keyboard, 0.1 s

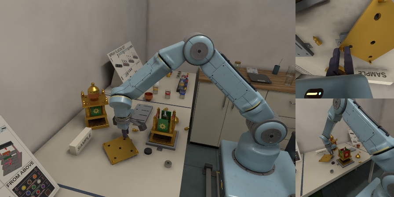R -80 543 697, 5 99 16, -27 17 -95, 13. Base. Camera 590, 2 46 89, 100 -3 0

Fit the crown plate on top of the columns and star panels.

> d1 f1 w1 x1
